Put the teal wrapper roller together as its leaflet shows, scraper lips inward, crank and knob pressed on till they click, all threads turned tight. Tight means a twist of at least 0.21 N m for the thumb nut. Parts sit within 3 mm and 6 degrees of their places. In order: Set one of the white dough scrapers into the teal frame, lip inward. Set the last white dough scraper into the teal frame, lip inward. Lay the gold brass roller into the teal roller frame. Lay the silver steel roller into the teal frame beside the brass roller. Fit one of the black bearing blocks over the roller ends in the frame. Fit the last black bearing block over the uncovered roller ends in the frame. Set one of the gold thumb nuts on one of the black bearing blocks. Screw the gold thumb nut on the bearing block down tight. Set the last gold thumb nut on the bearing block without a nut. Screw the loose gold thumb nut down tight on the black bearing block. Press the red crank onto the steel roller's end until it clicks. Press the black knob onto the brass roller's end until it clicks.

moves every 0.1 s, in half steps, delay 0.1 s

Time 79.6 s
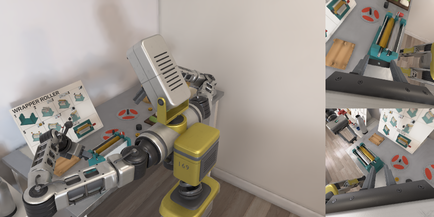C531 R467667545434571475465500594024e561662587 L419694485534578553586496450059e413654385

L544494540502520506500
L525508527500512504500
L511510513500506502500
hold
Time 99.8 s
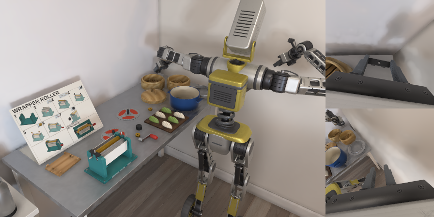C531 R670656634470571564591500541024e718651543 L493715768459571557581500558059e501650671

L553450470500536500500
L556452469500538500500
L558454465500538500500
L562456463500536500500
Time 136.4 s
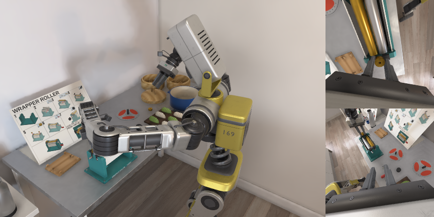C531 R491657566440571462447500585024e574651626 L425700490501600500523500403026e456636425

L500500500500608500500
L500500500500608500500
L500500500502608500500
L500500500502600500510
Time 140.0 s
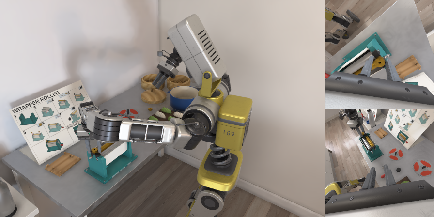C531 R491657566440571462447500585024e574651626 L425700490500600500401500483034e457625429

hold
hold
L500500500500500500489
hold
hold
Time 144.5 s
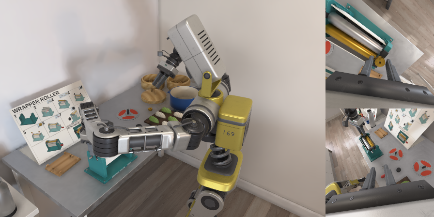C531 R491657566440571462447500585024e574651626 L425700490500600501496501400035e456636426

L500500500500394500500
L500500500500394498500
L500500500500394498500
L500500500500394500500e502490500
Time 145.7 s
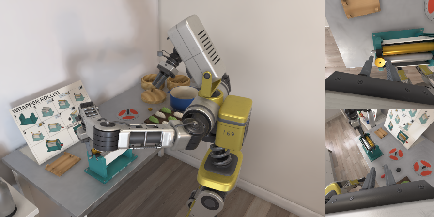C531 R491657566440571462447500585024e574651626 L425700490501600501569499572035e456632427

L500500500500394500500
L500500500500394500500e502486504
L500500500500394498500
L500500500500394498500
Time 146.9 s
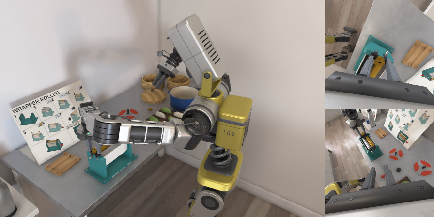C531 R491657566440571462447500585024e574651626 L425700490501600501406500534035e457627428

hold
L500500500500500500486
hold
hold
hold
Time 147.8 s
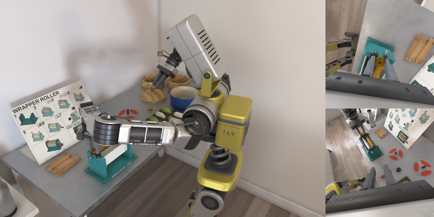C531 R491657566440571462447500585024e574651626 L425700490501600500422500563027e457628428

L498500500502606502500e500506496
L498500500502606500500
L498500500502608502500
L498500500502608502500
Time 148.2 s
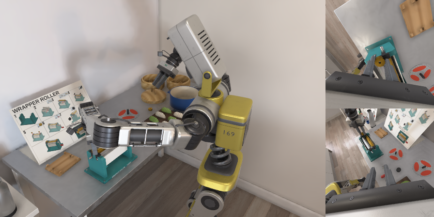C531 R491657566440571462447500585024e574651626 L425700490501600500492500600027e456630427

L498500500502606502500
L498500502502606500500e500504498
L498500502502608500500
L498500502502608500500
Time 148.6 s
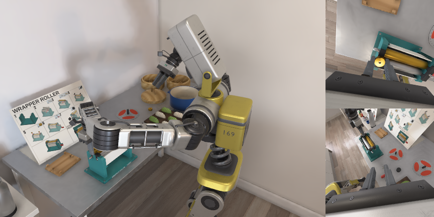C531 R491657566440571462447500585024e574651626 L425700490501600500567500574027e456632427

L498500502502608500500
L498500502502608500500e500504496
L500500502502606500500
L500500502502606500500
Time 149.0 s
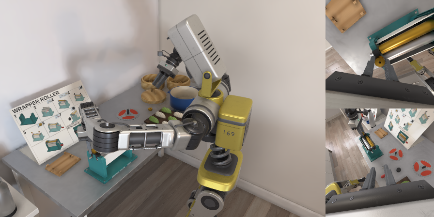C531 R491656566440571462447500585024e574651626 L425700490500600500600500502027e456633426

L500500502502608500500
L500500502502608500500e500504498
L500500502502608500500
L500500502502608500500
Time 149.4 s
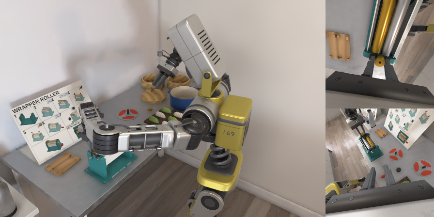C531 R491657566440571462447500585024e574651626 L425700490500600500570500429027e456635426

L500500502502608500500
L500500502502606500500e500500500
L500500502502606500500
L500500502502608500500
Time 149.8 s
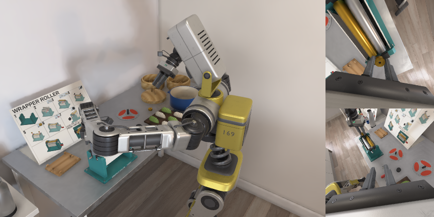C531 R491657566440571462447500585024e574651626 L424700490501600500497500400027e456636426

L500500500502600500500
L502500500502562500500
L502500500500522500500
L500500500500504500504
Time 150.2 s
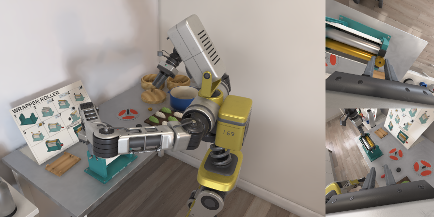C531 R491657566440571462447500585024e574651626 L425700490501600501451501413025e456637425

hold
hold
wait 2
L500500500500500500511
hold
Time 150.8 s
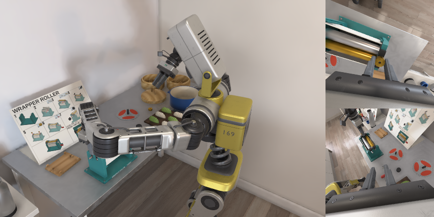C531 R491657566440571462447500585024e574651626 L425700490501600501451501413036e456637425

hold
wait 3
L500500500500462500500
L500500500498422500500
L500500500498408500500e500492504
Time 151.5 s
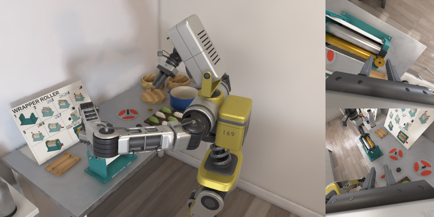C531 R491657566440571462447500585024e574651626 L425700490500600500477500403036e456637425

L500500500500408500500
L502500500500408498500
L500500500500416498500
L500500500500448500500e502490500
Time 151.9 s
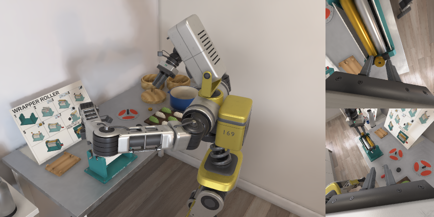C531 R491657566440571462447500585024e574651626 L425700490501600500543500410036e456636426

hold
L500500502500498500500
L500500500500500500500
hold
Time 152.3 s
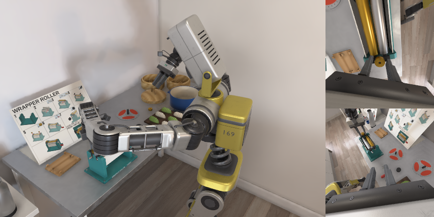C531 R491657566440571462447500585024e574651626 L425700490501600500551500414036e456635426

L500500500500500500485
hold
L500500500
hold
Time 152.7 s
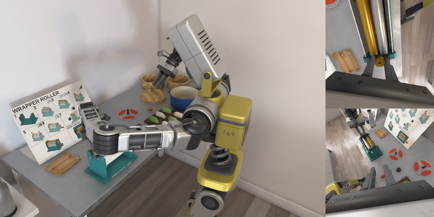C531 R491657566440571462447500585024e574651626 L425700490501600500551500414027e456635426

L500500500500506500500
L500500500500534500491
L500500500500562500500
L500500500502576500500
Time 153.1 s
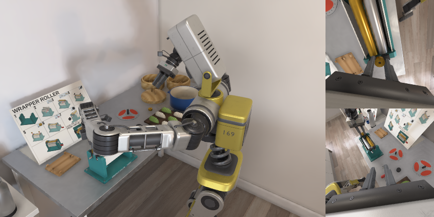C531 R491657566440571462447500585024e574651626 L425700490501600500528500404026e456636426

L500500500502572500504
L500500500500546502500
hold
L500500500500506500500
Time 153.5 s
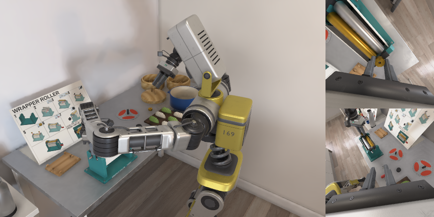C531 R491657566440571462447500585024e574651626 L425700490500600500495500400025e456637425

hold
hold
hold
L500500500500502500511
hold
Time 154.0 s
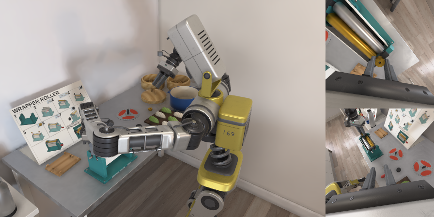C531 R491657566440571462447500585024e574651626 L425700490500600500495500400036e456637426

hold
hold
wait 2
L500500500500500500485
hold
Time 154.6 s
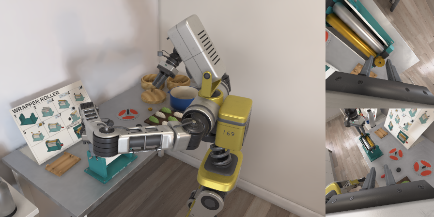C531 R491657566440571462447500585024e574651626 L425700490500600500494500400026e456637426

hold
hold
L500500500500510500494
L500500500500526500500
L500500500500530500500
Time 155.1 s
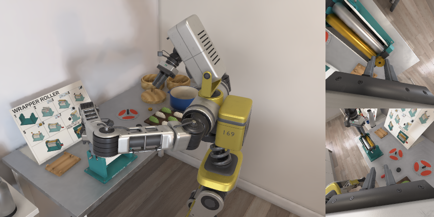C531 R491657566440571462447500585024e574651626 L425700490500600500490500401026e456637426

L500500500500518500500
hold
hold
L500500500500502500510
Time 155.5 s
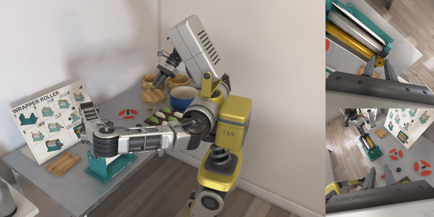C531 R491657566440571462447500585024e574651626 L425700490500600500479500402026e456637425

hold
hold
hold
hold
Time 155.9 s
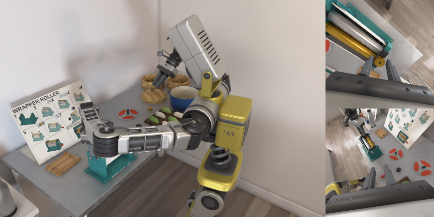C531 R491657566440571462447500585024e574651626 L425700490500600500479500402036e456637426

hold
R497516516506492498522 L500500500500468500500
R494534534510484496500 L500500500500434500500e502492498
R492548550514478493500 L500500500500422500500
R491554560518474493500 L502500502500422500500
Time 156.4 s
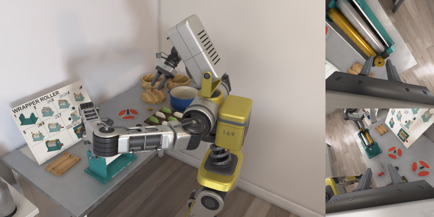C531 R490663573447575461438497578046e576653626 L425700490500600500518500402036e456636426

R489556564518472493500 L500500500500422500500
R489556566518470493500 L500496500500428500500
R489556568520470493500 L500478500500456500500e502484502
R489556568520472493500 L500458500502484498500
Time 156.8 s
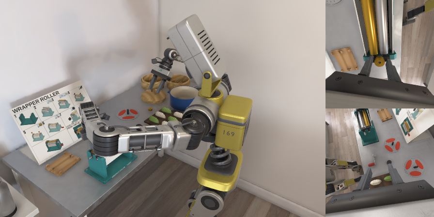C531 R488675587460583462422491562046e575656626 L425698490500600500562500421036e456634426

R489554568520472493500 L500450498506490498500
R489552566520472493500 L500456494510484498500
R489552564520472493500 L501468486514478499500
R489550564520472493500 L501480480516474497500
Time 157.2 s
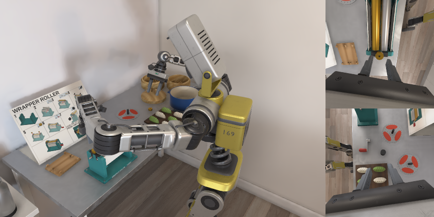C531 R486687602473590467410488542046e570659625 L425689489501600508571505429036e458632421

R489550564520472493500 L499490478518470497500
R489548562520472493500 L499498476518470497500
R489548560520470493500 L501502472518472497500
R489548560520470493500 L499504470518470497500
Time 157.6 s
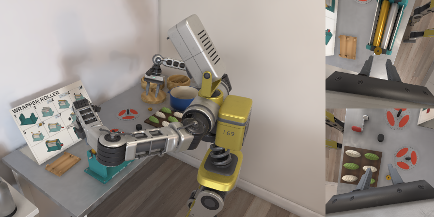C531 R483698616485596476402489519046e562661624 L425688483500598522585511448036e463635410

R491548558520472493500 L499506470518470497500
R491550554518472493500 L499506470518470497500
R492552552518472493500 L500508468518470497500
R492554548520472495500 L500510466518472495500
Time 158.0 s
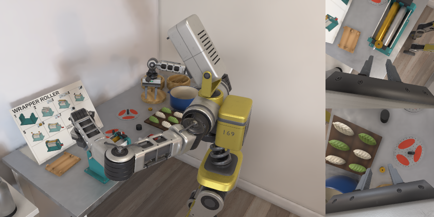C531 R482709628495599487400494496046e555663623 L424689476496594535595515471036e471640400

R494554542518474495500 L498510464518472497500
R494554532516478495500 L498510464518470497500
R497546520512484497500 L500512462518470497500
R498534510508488498500 L500512460518472497500
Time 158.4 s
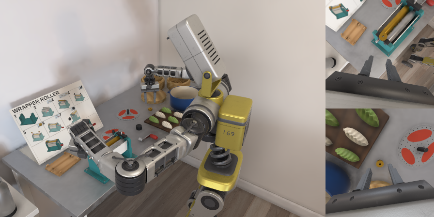C531 R481721635500600498402499479046e552666621 L424692468489588546599514495036e480644391

R500518506504494498500 L498512460518472497500
L498512460518470497500
L496512460518470497500
L496510460518470497500
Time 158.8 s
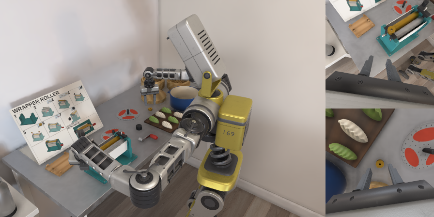C531 R481723636501600500403501476046e551666621 L423694459480581555597511520036e491648384

L498510458518470497500
L498510458518472497500
L498506464516474497500e545518486
L497504470514476497500
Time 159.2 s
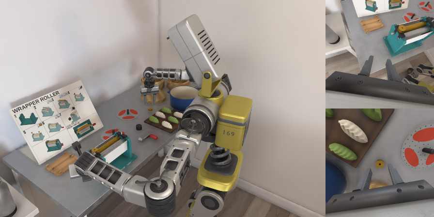C531 R481723636501600500403501476046e551666621 L423696450470574560591504541036e501651380

L497502478512482499500
L499504484508488498500
hold
hold
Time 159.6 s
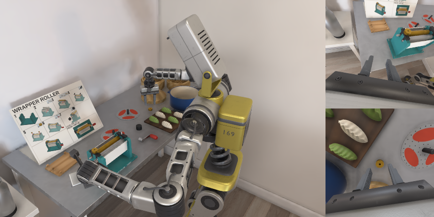C531 R481723636501600500403500476046e551666621 L422697447464571561586500550036e505653379

hold
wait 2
R500516498500496500500
R500532498500494500500
R500538498500496500500
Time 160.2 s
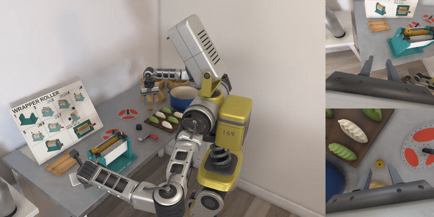C531 R481725635501600500403501474046e551668621 L422696447464571561586500550036e505653379

R500534500
R500526500
R502520500
R502512502
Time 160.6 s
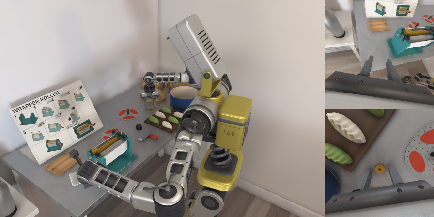C531 R481732635500600500404500473046e551670620 L422696447464571561587500550036e505653379

R500504502
hold
R500498500500500500460
R500498500500500500460
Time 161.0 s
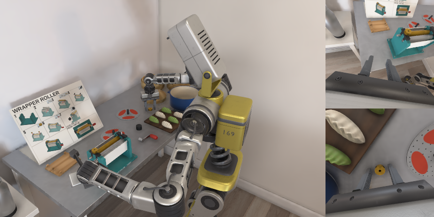C531 R481733635501600500404500473045e550670620 L422696447464571561587500550036e505653379

R500500500500500500469
hold
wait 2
R500480496500496500500
R501458488498492500500
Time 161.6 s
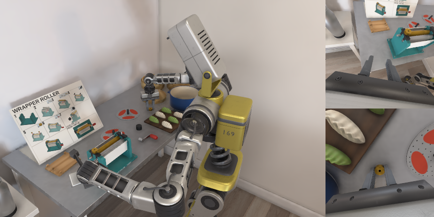C531 R481733635501600500404501473025e551669620 L422696447464571561587500550036e505653379

R504442464494484498500
R507440436492474496500
R502444418492468496500
R498452410490466496500
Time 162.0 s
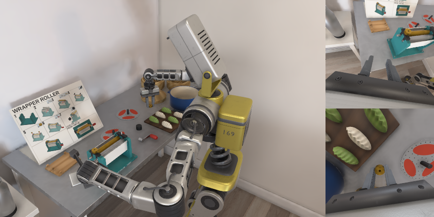C531 R481720625502600496409501458025e552666621 L422696447464571561587500550036e505653379

R492456406490466498500
R487462403492466500500
R481466403494466500500
R476468405494466500500
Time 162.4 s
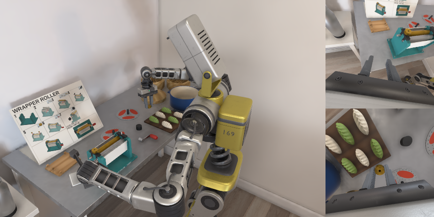C531 R479711604505600492423499436025e546665620 L422696447464571561587500550036e505653379

R472470407494466502500
R470470406496466504500
R468472406498466504500e441482471
R464474406498468504500e439470469
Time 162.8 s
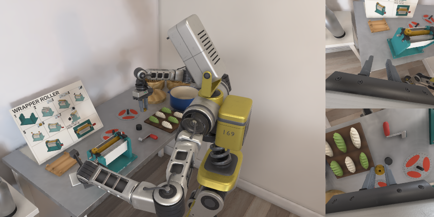C531 R473705584506599490442495418025e534663614 L422696447464571561587500550036e505652379

R462476408498468504500
R462476408500468504500
R462476408502468504500
R464478408502470506500e441468445
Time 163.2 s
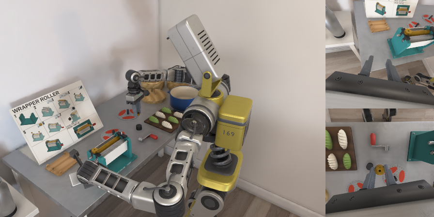C531 R464699563506599491465494407025e519659604 L422696447464571561587500550036e505653379

R464480408502470506500e445464441
R464482406502468506500
R466486406504468504500
R470486408506468506500
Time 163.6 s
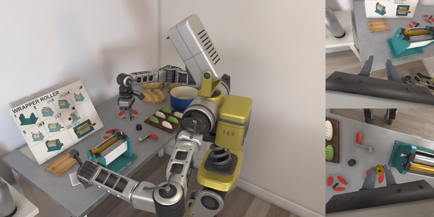C531 R456695543504600495488495401025e507652589 L422696447464571561586500550036e505652379

R476494417506470506500
R481502431504472506500
R490508457504480504500
R495512480502486502500
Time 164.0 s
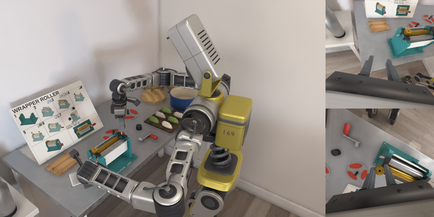C531 R451694526501600499510499401025e501650576 L422697447464571561586500550036e505652379

hold
R500502498500498500500
hold
hold
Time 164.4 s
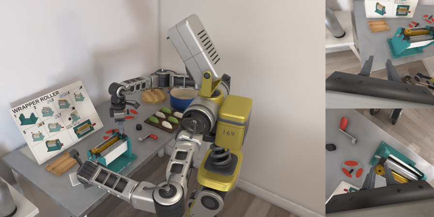C531 R450696525500600500515500401025e501651575 L422696447464571561587500550036e505652379

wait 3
R500502500
R500506502
R500510502502500500500
R500510500
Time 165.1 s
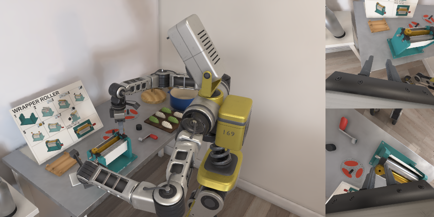C531 R450697525500600501515501401025e501651575 L422696447464571561587500550036e505652379

R500510500
R500512500
R500508500
R500504500
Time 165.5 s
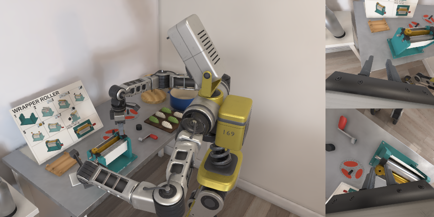C531 R450699525500600501515501401025e501652575 L422696447464571561587500550036e505652379

hold
hold
R500500500
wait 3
R500502500500546500507
R500502500500590500500
R500502500500606500500
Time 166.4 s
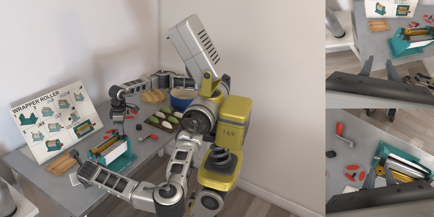C531 R450699525500600501482501402026e501652575 L422696447464571561587500550036e505652379

R500502500500606502500
R500502500500606502500
R500502500500608500500
R500502500500608500500e500516496
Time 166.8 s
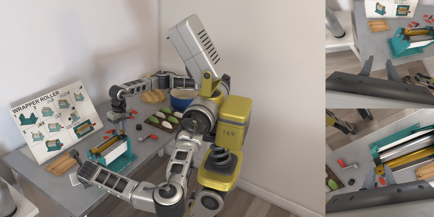C531 R450699525500600501416501446026e501653575 L422696447464571561587500550036e505652379

R500502500500608500500
R502502500500608500500
R502502500502608500500
R502502500502606500500
